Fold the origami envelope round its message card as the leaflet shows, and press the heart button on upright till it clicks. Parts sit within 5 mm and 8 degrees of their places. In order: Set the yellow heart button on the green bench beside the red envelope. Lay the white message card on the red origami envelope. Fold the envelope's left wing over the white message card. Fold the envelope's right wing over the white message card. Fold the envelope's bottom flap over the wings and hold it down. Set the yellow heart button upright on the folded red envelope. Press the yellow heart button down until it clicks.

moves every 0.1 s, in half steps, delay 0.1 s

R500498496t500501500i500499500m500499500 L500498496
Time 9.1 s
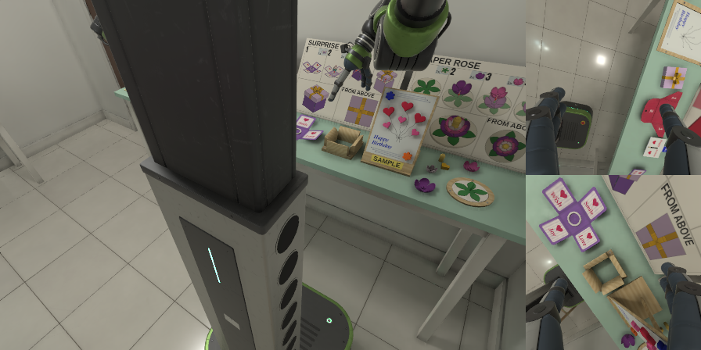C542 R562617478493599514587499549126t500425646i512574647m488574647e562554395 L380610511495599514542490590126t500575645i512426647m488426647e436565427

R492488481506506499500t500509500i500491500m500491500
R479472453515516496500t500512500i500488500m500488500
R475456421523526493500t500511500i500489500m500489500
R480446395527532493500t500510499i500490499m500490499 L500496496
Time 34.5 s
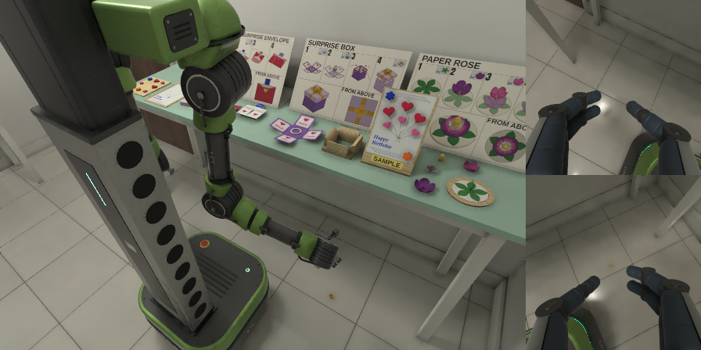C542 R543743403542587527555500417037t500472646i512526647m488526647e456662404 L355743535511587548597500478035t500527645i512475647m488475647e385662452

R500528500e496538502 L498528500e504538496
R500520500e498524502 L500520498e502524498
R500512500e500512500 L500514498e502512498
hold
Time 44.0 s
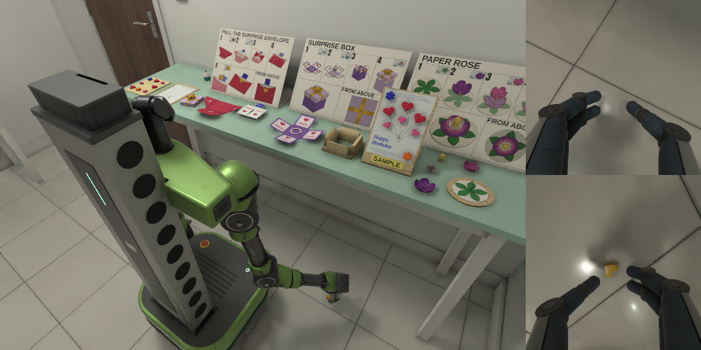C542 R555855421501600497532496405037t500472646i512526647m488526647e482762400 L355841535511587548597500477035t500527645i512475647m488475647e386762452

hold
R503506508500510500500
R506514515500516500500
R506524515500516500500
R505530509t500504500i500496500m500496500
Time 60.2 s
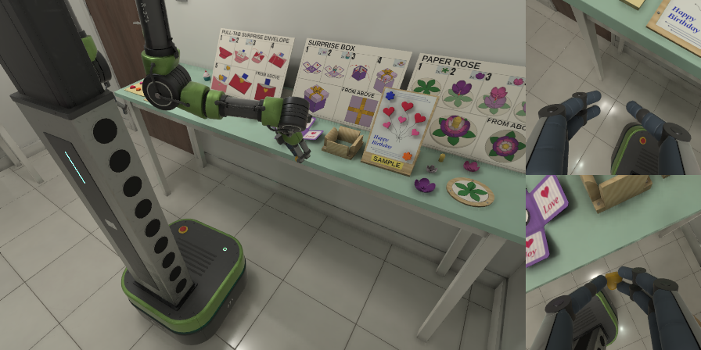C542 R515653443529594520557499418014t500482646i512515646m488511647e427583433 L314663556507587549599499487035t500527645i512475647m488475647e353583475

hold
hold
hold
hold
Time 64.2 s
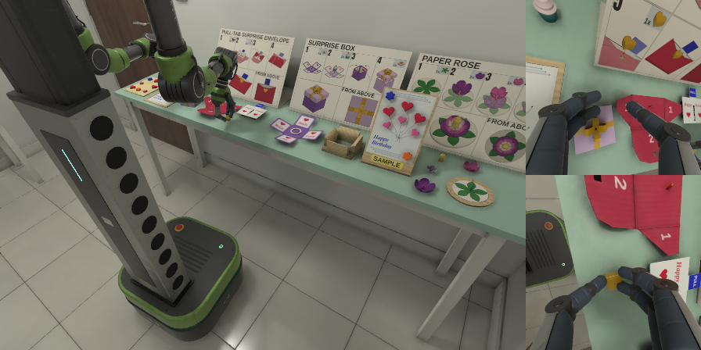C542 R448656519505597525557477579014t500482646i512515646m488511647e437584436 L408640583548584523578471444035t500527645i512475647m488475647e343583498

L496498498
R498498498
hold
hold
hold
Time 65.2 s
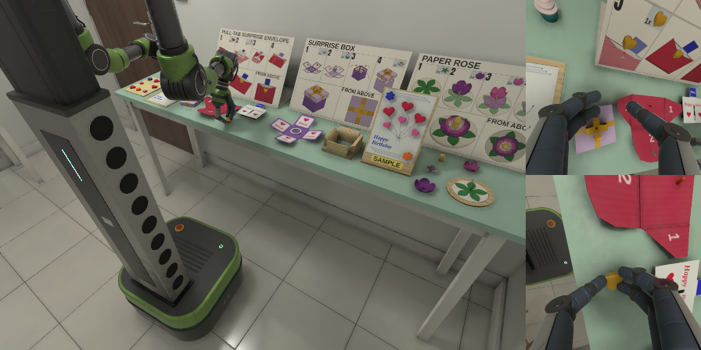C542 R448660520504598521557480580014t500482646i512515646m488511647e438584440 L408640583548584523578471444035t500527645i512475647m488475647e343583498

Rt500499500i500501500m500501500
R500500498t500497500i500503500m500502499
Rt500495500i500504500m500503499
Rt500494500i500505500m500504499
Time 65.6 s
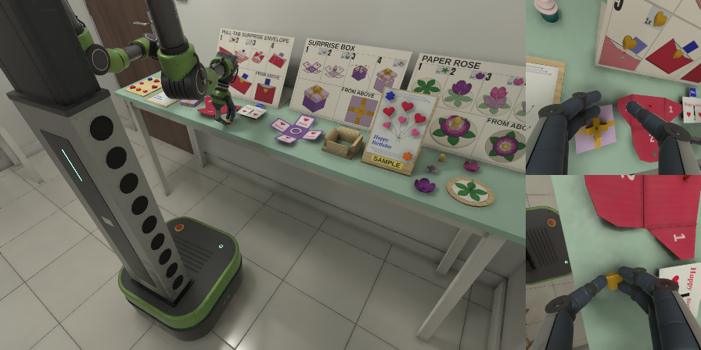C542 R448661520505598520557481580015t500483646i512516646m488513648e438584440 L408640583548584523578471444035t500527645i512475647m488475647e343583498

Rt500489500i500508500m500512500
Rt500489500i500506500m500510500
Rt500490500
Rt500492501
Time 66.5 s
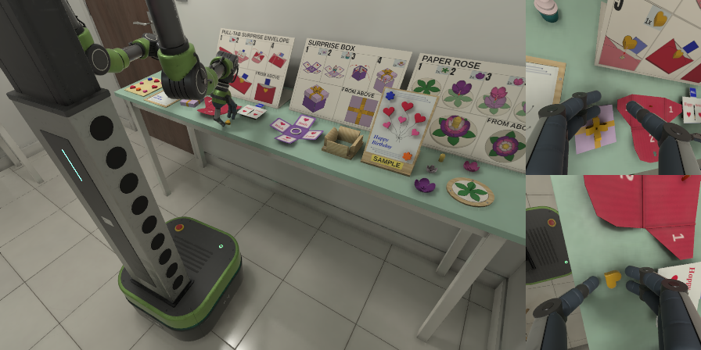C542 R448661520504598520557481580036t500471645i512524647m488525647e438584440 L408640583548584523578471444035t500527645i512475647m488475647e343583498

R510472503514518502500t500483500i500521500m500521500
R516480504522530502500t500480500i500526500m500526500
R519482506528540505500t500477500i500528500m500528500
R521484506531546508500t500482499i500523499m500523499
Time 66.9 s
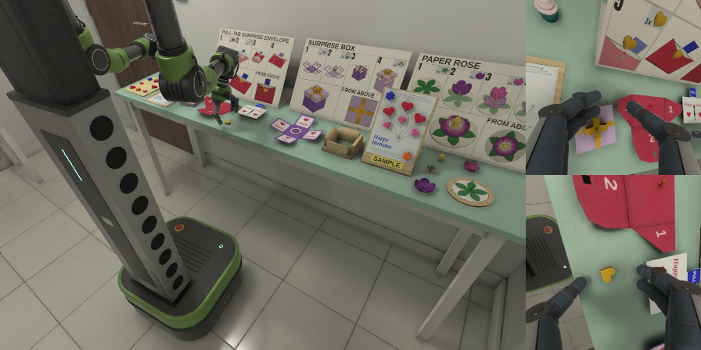C542 R449656520505597524562478575070t500453646i512540647m488540647e437584436 L408640583548584523578471444035t500527645i512475647m488475647e343583498

R523486509531548512500t500489499i500514499m500514499
R523488509524548515500
R523488509518548518500
R525488511510546519500
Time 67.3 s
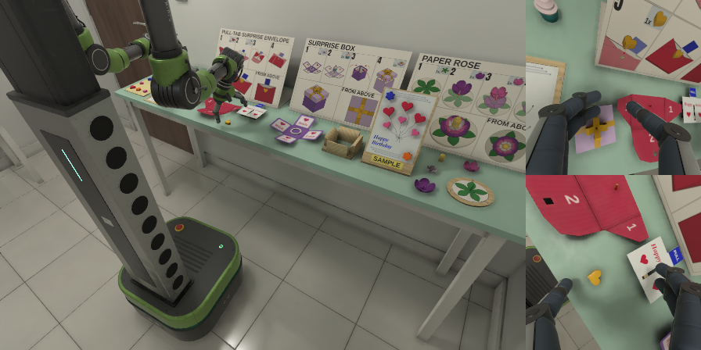C542 R454653523510591540583470547117t500433645i512566646m488566647e434584428 L408640583548584523578471444035t500527645i512475647m488475647e343583498

R527488511504546521500
R527490513500546522500
R525492513500546522500
R525494513500548520500
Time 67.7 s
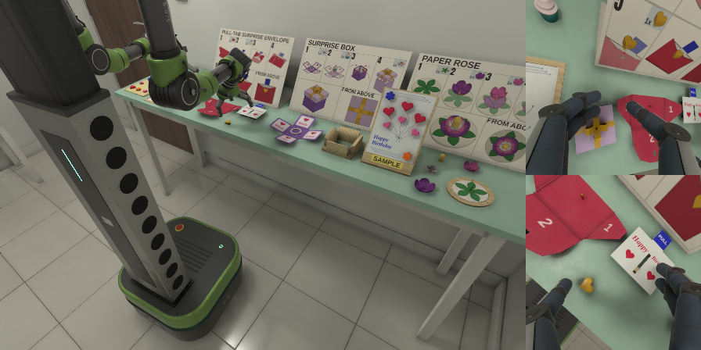C542 R458651525510591541596480520117t500432645i512567646m488567647e434584428 L408640583548584523578471444035t500527645i512475647m488475647e343583498

R525498511498548520500
R527500511494548521500
R527502513490548521500
R526502515481548522500
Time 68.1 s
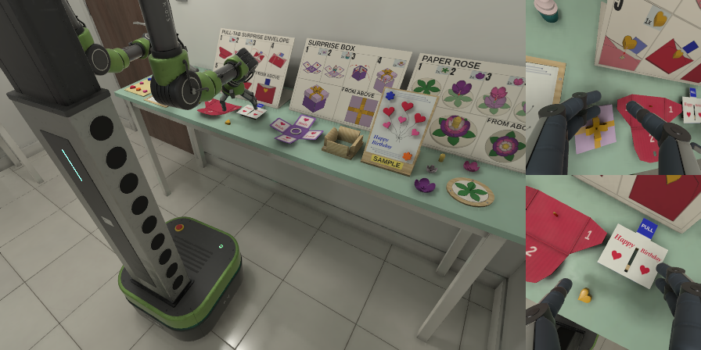C542 R463651527509593536599493492117t500432645i512567646m488567647e434584430 L408640583548584523578471444035t500527645i512475647m488475647e343583498

R524506515471548521500
R523510515466550520500
R521514512462550518500
R515512508466542514500
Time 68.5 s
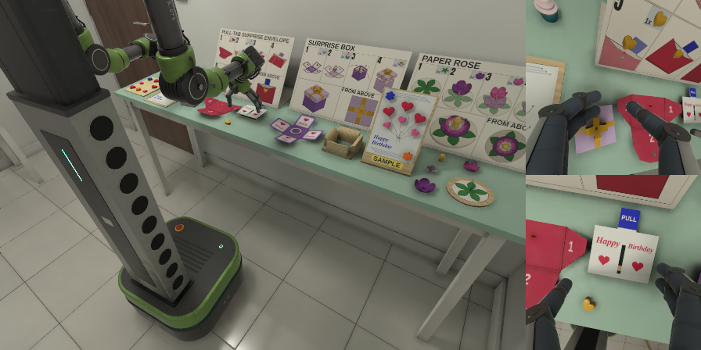C542 R467652529506597523594502467117t500432645i512567646m488567647e439584438 L408640583548584523578471444035t500527645i512475647m488475647e343583498

R509510505473532511500
R504504502483520506500
R502502500
hold
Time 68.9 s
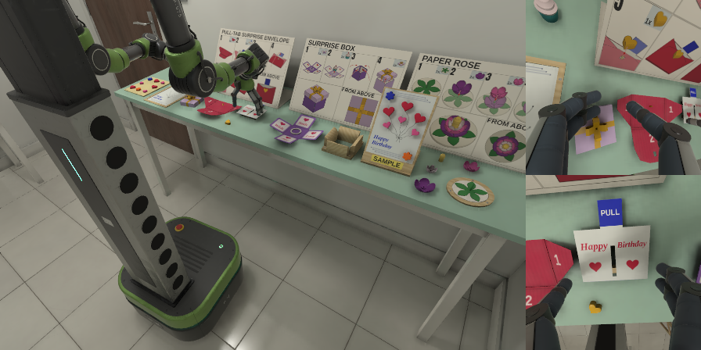C542 R470654531500600501582501443117t500432645i512567646m488567647e443583445 L408640583548584523578471444035t500527645i512475647m488475647e343583498

hold
hold
hold
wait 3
R500516500
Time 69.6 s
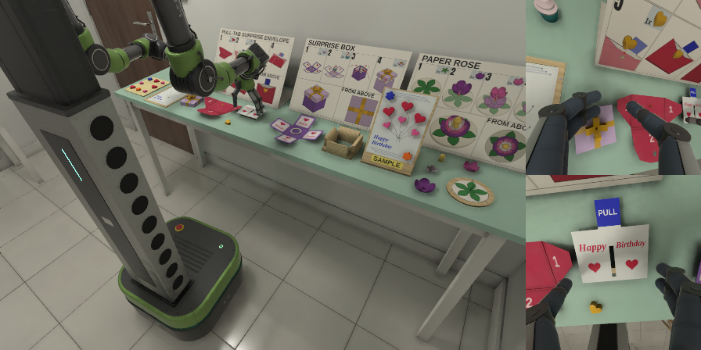C542 R470654531500600500582500442117t500432645i512567646m488567647e443583446 L408640583548584523578471444035t500527645i512475647m488475647e343583498

R502532500498498500500t500505500i500495500m500496500
R502536500t500506500m500495500
R500526500t500506500i500495500
R500514498t500506500i500495500m500496500
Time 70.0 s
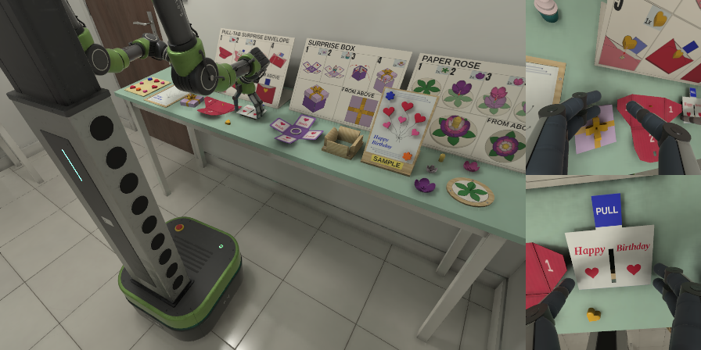C542 R470659531500600499582500443108t500437645i512562647m488563647e444583447 L408640583548584523578471444035t500527645i512475647m488475647e343583498

Rt500501500i500499500m500496500
Rt500504501i500497501m500498501
R498502498t500506502i500495502m500497501
Ri500495501
Rt500507501
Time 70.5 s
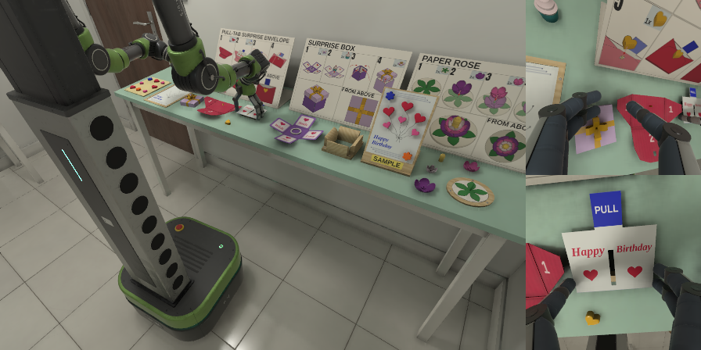C542 R470660531500600500582500443107t500438645i512562647m488562647e444583448 L408640583548584523578471444035t500527645i512475647m488475647e343583498

Rt500506501m500496501
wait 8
R500488498
R496476500
R476468513
R450466531496500502500m500497500
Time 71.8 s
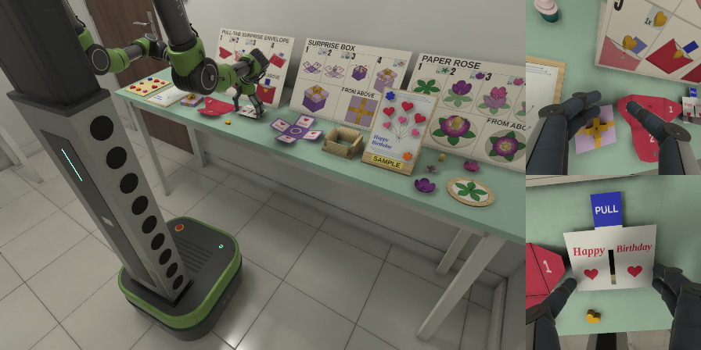C542 R470659531500600499582500443106t500439646i512562646m488562647e444583447 L408640583548584523578471444035t500527645i512475647m488475647e343583498

R426470546494500503500t500503500i500497500m500498500
R413472555493500505500t500500499m500500499
R409480558493500505500t500502499i500496499m500498499
R407488558493502505500t500503499i500496499m500498499
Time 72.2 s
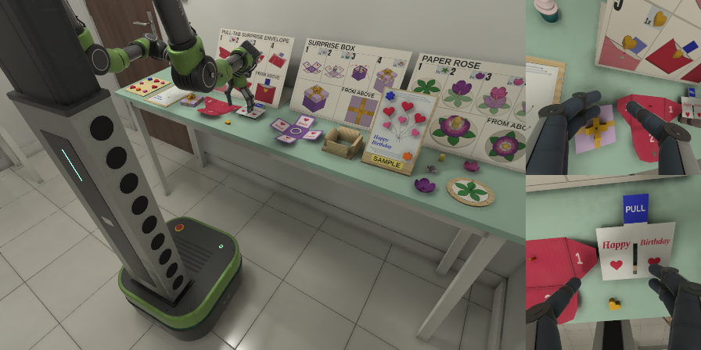C542 R459653538499600496582499443095t500445646i512556647m488558647e443582451 L408640583548584523578471444035t500527645i512475647m488475647e343583498

R424496548495500506500t500504500i500496500m500496500
R455500525498500504500t500505500i500494500m500495500
R483500508t500505500i500494500m500495500
Rt500505500i500495500m500495500
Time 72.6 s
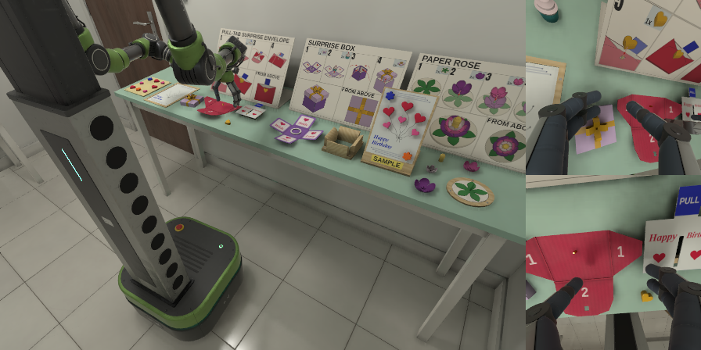C542 R446652547496600493582499443087t500449646i512551646m488554647e442581458 L408640583548584523578471444035t500527645i512475647m488475647e343583498

Rt500505500i500494500m500495500
R500498498500500500500t500505500i500494500m500495500
Rt500505500m500495500
Rt500505500i500495500m500495500
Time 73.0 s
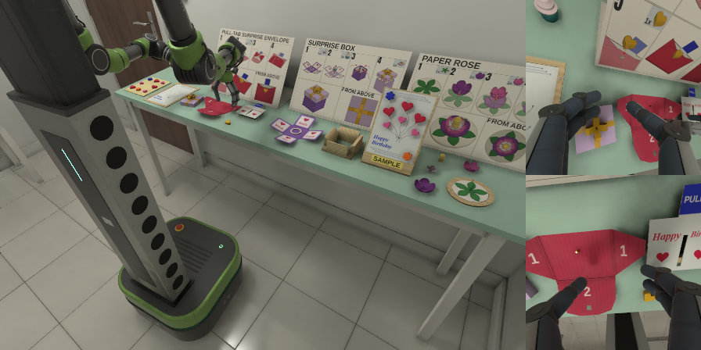C542 R445652547496600493582499443075t500455646i512544646m488548647e442581458 L408640583548584523578471444035t500527645i512475647m488475647e343583498

Rt500505500i500495500m500495500
Rt500505500i500495500m500495500
Rt500505500i500495500m500495500
Rt500505500i500495500m500495500
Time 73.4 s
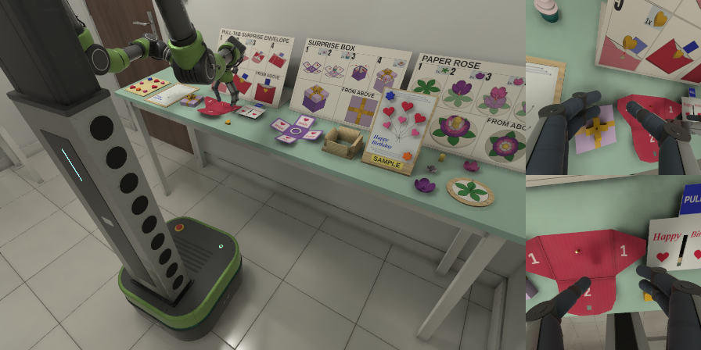C542 R445652547496600492582499443063t500460646i512539646m488543647e442581458 L408640583548584523578471444035t500527645i512475647m488475647e343583498

Rt500505500i500495500m500495500
Rt500505500i500495500m500495500
Rt500505500i500495500m500495500
Rt500505500i500495500m500495500
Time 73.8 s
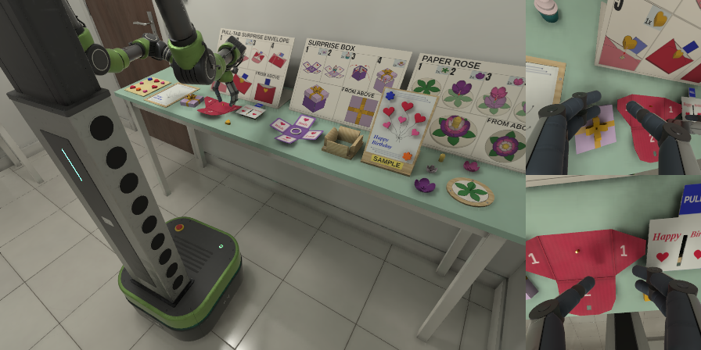C542 R445652547496600493582499443054t500465646i512534646m488538647e442581458 L408640583548584523578471444035t500527645i512475647m488475647e343583498

Rt500505500i500495500m500495500
Rt500505500i500495500m500495500
Rt500505500i500495500m500495500
Rt500505500i500495500m500495500
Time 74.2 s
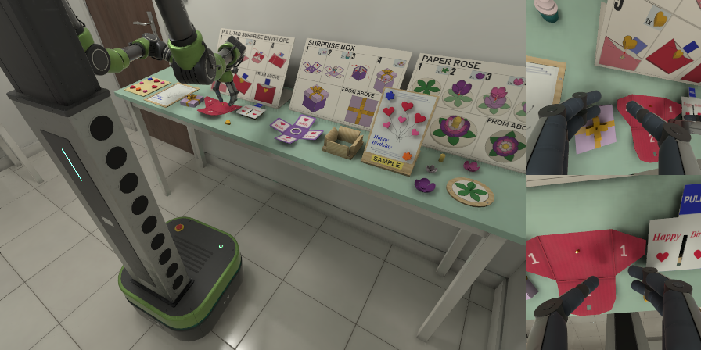C542 R445652547496600493582499443041t500472646i512528646m488532647e442581458 L408640583548584523578471444035t500527645i512475647m488475647e343583498

Rt500505500i500495500m500495500
Rt500505500i500495500m500495500
Rt500505500i500495500m500495500
Rt500505500i500496500m500495500
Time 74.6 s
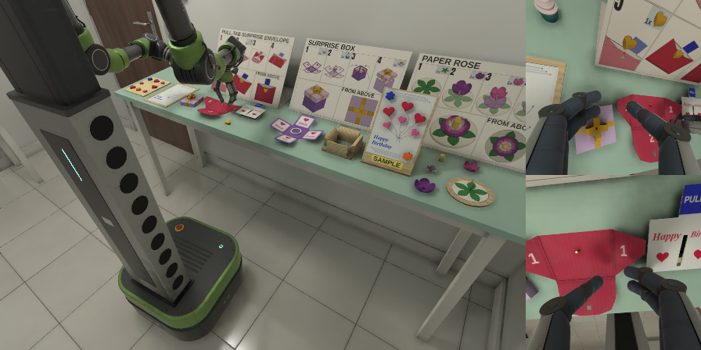C542 R445652547496600493582499443029t500478646i512522646m488526647e442581458 L408640583548584523578471444035t500527645i512475647m488475647e343583498

Rt500505500i500496500m500495500
Rt500505500i500495500m500495500
Rt500505500m500495500
Rt500505500i500495500m500495500
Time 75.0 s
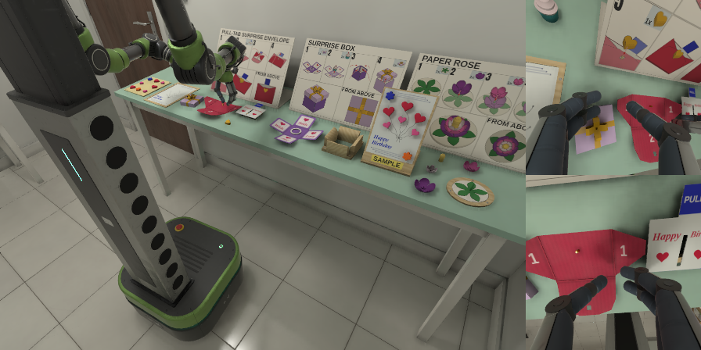C542 R445652547496600493582499443018t500484646i512517646m488520647e442581458 L408640583548584523578471444035t500527645i512475647m488475647e343583498

Rt500505500i500495500m500495500
Rt500505500i500495500m500495500
Rt500505500i500495500m500495500
Rt500505500i500495500m500495500
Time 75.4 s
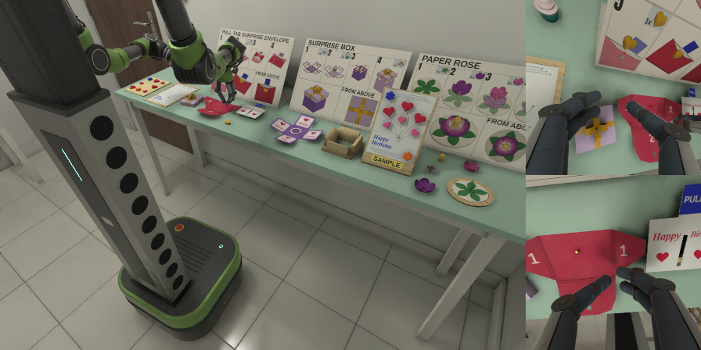C542 R445652547496600493582499443007t500490646i512512646m488515647e442581458 L408640583548584523578471444035t500527645i512475647m488475647e343583498

R502498496t500490500i500507500m500504500
R507496493t500481500i500517500m500514500
R511494491t500473500i500525500m500522500
R513494489502500498500t500472500i500528500m500527500
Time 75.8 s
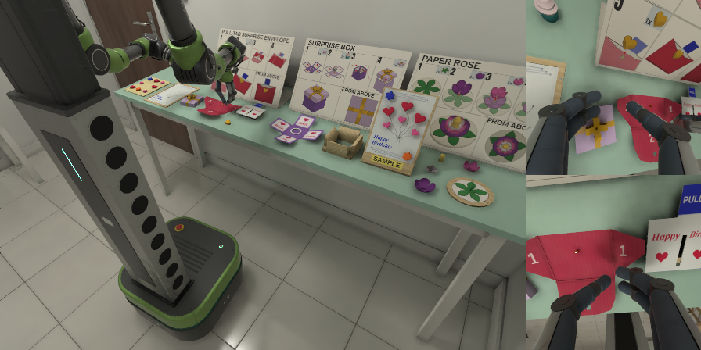C542 R446652547496600493582499443007t500488646i512512647m488513647e442581458 L408640583548584523578471444035t500527645i512475647m488475647e343583498

R515494488t500472500i500528500m500528500
R516494486t500472500i500529500m500529500
R518494486t500473499i500527499m500527499
R517494488502500500500t500482499i500519499
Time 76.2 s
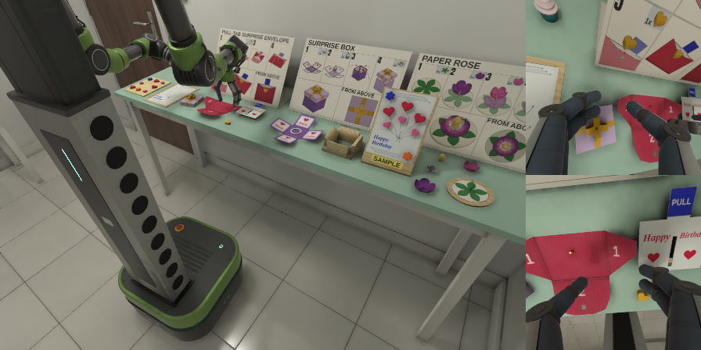C542 R448651545497600494582499443080t500450646i512548647m488548648e442581456 L408640583548584523578471444035t500527645i512475647m488475647e343583498

R517494488
R517494488502500498500
R518496486i500501500
R518496486
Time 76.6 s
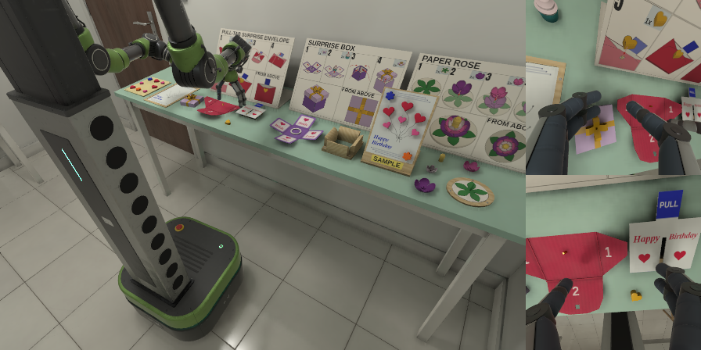C542 R452650543497600494582500443116t500433646i512566646m488566646e443582454 L408640583548584523578471444035t500527645i512475647m488475647e343583498

R518496486
R517496488502500500500
R517498488
R517498488502500498500
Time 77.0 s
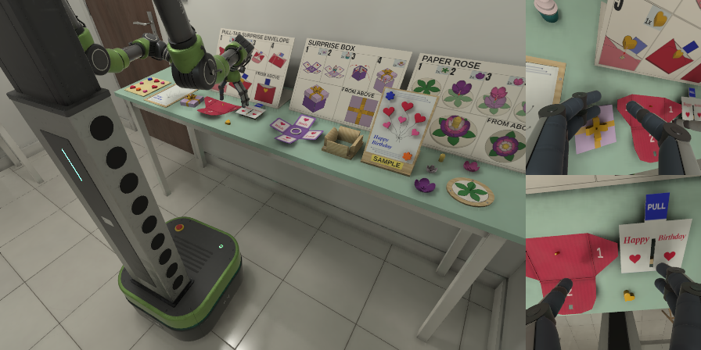C542 R455650541497600495582499443117t500433646i512567646m488566646e443582452 L408640583548584523578471444035t500527645i512475647m488475647e343583498

R517498488
R517498488502500498500
R518500486
R518500486
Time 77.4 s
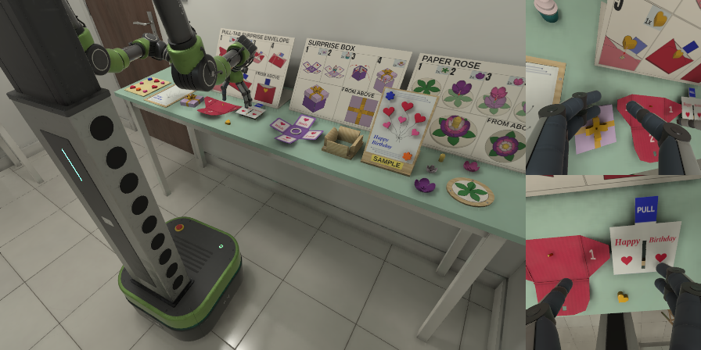C542 R458650539498600496582499443117t500433646i512567646m488566646e443582451 L408640583548584523578471444035t500527645i512475647m488475647e343583498

R516502486
R515502488502502498500
R517502488
R517502488
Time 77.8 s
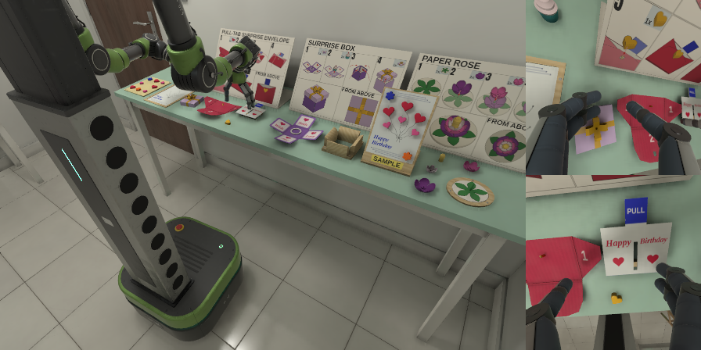C542 R461650537498600497582500443117t500433646i512567646m488566646e443583449 L408640583548584523578471444035t500527645i512475647m488475647e343583498

R517502488
R517504488
R517506488502500498500
R515506488
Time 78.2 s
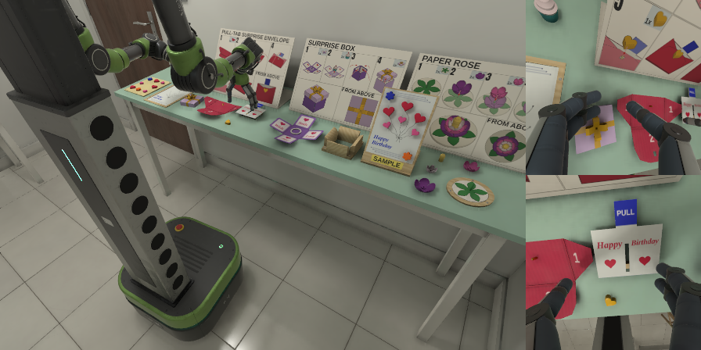C542 R464651535499600498582500442117t500433646i512567646m488566646e443583448 L408640583548584523578471444035t500527645i512475647m488475647e343583498

R515508488
R515508488
R515510488502500500500
R513510489
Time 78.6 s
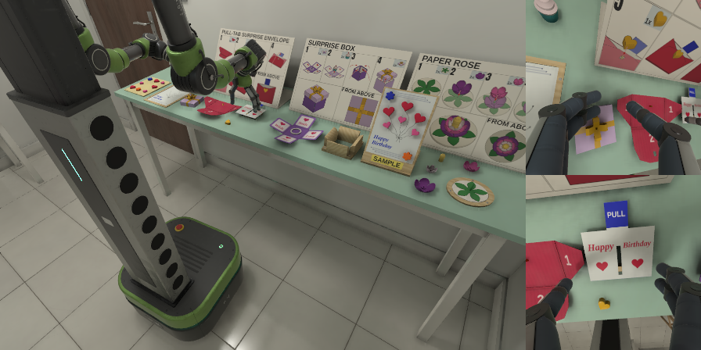C542 R467652533499600499582500442117t500433646i512567646m488566646e443583447 L408640583548584523578471444035t500527645i512475647m488475647e343583498

R511510491502500498500
R509510493
hold
R502504496
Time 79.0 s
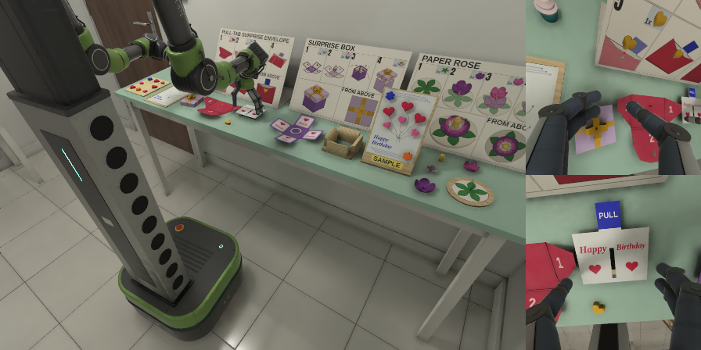C542 R469654532500600500582500442117t500433646i512567646m488566646e443583447 L408640583548584523578471444035t500527645i512475647m488475647e343583498

R500500496
hold
hold
hold
hold
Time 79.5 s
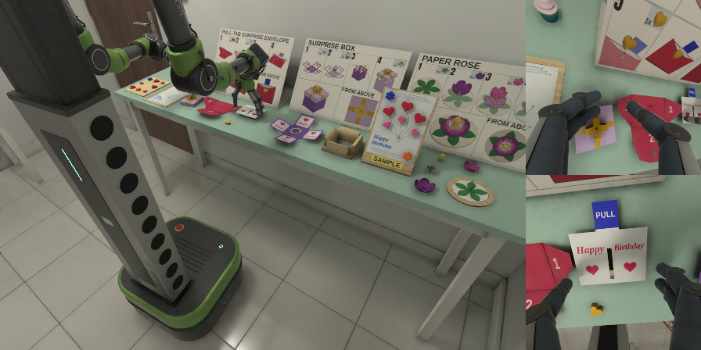C542 R470655531500600500582500442117t500433646i512567646m488566646e443583447 L408640583548584523578471444035t500527645i512475647m488475647e343583498

hold
R498508500
R496518500502500500500
R496524500
R498526500
R500520500
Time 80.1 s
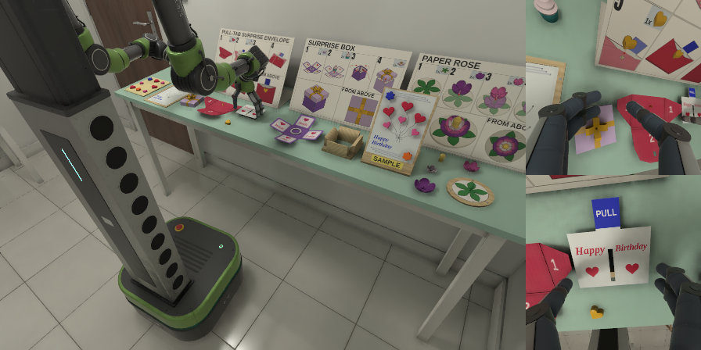C542 R469657531500600500582500442117t500433646i512567646m488566646e443583447 L408640583548584523578471444035t500527645i512475647m488475647e343583498

R500516498
hold
hold
hold
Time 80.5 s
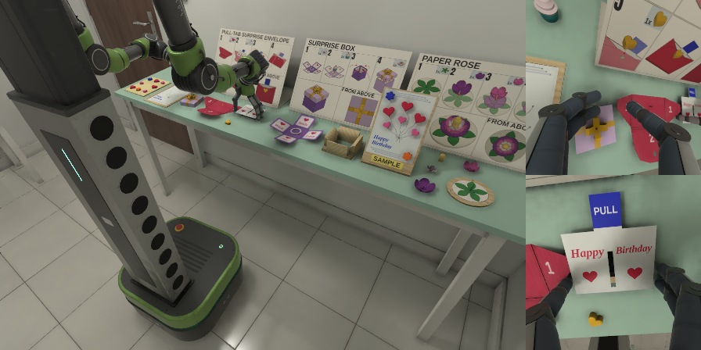C542 R469660532500600500582500442117t500433646i512567646m488566646e444583448 L408640583548584523578471444035t500527645i512475647m488475647e343583498

Rt500504500i500495500m500495500
Rt500505500
Rt500505500i500495500m500495500
Rt500505500i500495500m500495500
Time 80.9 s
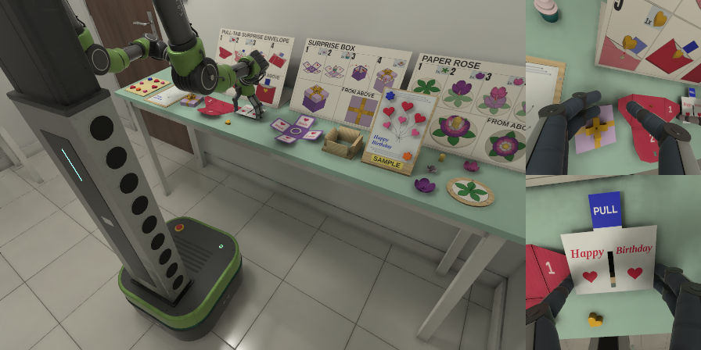C542 R469661532500600500582500442109t500436646i512562647m488562646e444583448 L408640583548584523578471444035t500527645i512475647m488475647e343583498

Rt500499500i500495500m500499500
Rt500503501i500498501m500497501
Rt500506501i500498501m500496501
hold
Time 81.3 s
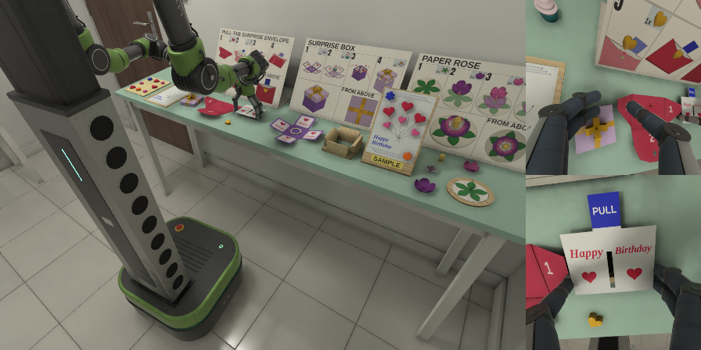C542 R469661532500600500582500442107t500436645i512561647m488561646e444583447 L408640583548584523578471444035t500527645i512475647m488475647e343583498

Ri500497501
Ri500496501
Rm500495501
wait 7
R500492498
R500484498
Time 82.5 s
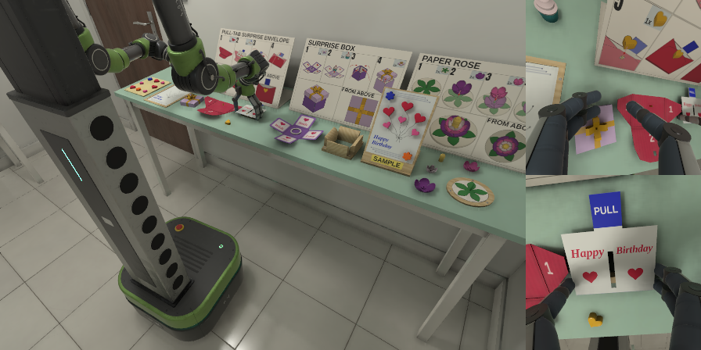C542 R469661532500600500582500442106t500438645i512561647m488561647e444583447 L408640583548584523578471444035t500527645i512475647m488475647e343583498

R498474498
R498470498
R498476498
hold
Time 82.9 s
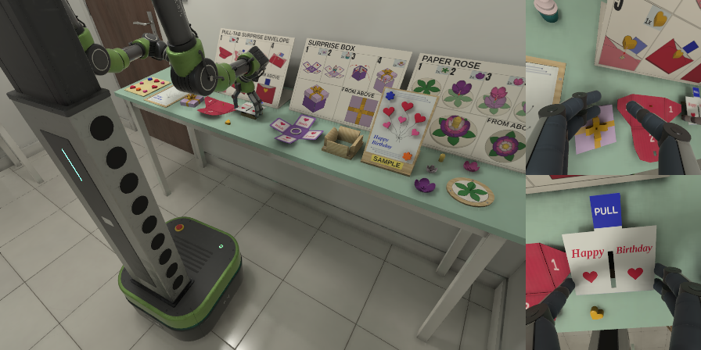C542 R469656532500600501582500442106t500438645i512561647m488561647e443583447 L408640583548584523578471444035t500527645i512475647m488475647e343583498

hold
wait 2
R476482513498500502500
R452466529496500502500
R428458546494500503500
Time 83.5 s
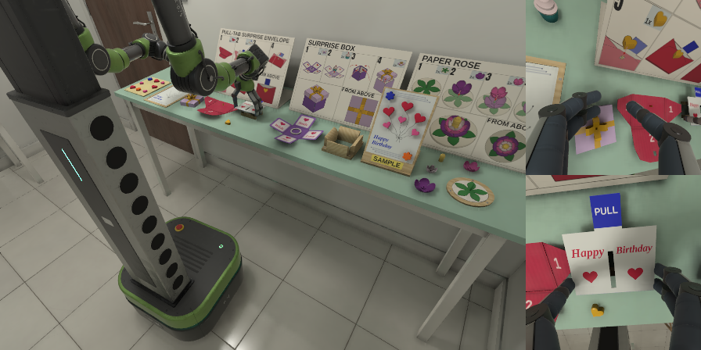C542 R468655532500600500582500442106t500438645i512561647m488561647e443583447 L408640583548584523578471444035t500527645i512475647m488475647e343583498

R415464555493500505500
R407478560495500506500
R405490560495500506500
R405506560495500506500
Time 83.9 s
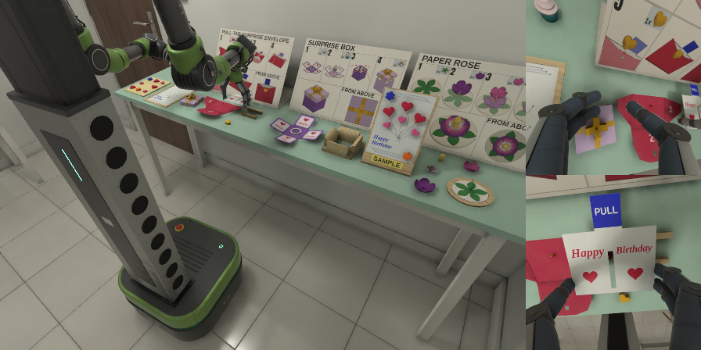C542 R455649541497600496582500442106t500438645i512561647m488561647e443582452 L408640583548584523578471444035t500527645i512475647m488475647e343583498

R409520556493500507500
R424530548493500507500
R444534536495500506500
R463534522495500506500
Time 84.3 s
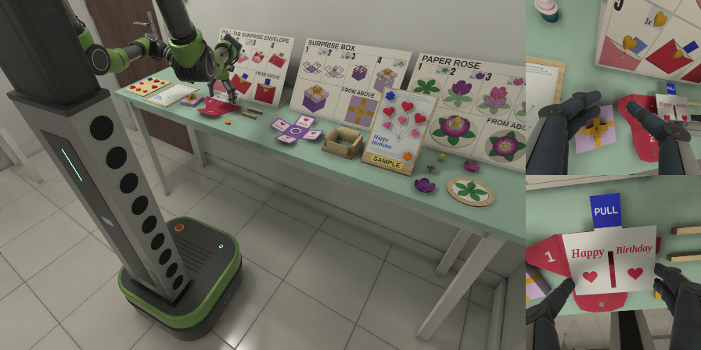C542 R439652551494599492582500442106t500438645i512561647m488561647e442580462 L408640583548584523578471444035t500527645i512475647m488475647e343583498

R478530514495500506500
R489518505
hold
hold
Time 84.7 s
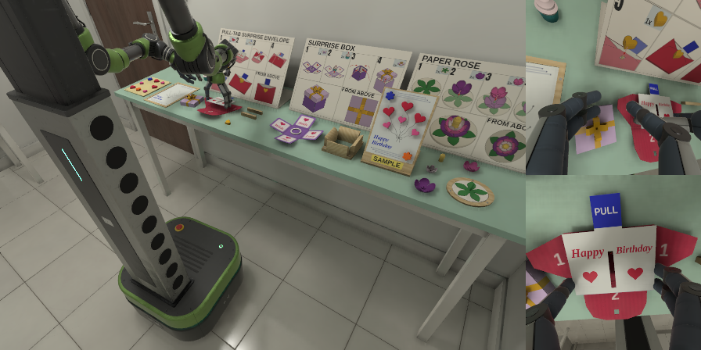C542 R434657555492599489582500442106t500438645i512561647m488561647e441577469 L408640583548584523578471444035t500527645i512475647m488475647e343583498

hold
hold
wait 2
R500506498
R500512498
